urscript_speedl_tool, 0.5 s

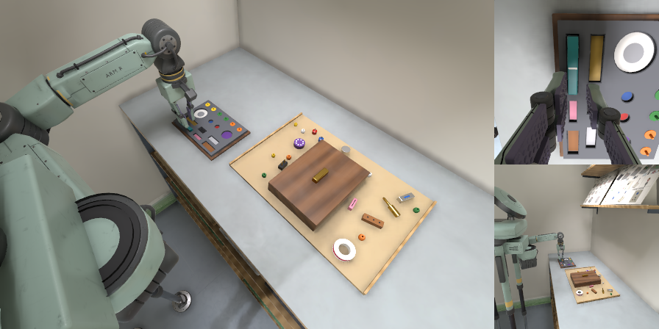R -207 522 557, 0 100 0, 73 0 68, 20. Base. Camera 587, -3 81 58, 100 3 0

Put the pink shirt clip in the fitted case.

speedl(in_tool([-0.216, 0.059, -0.054, 0.00, 0.00, -0.07]), a=5)
rq_move(154)
set_base([0.000, 0.000, 0.000])
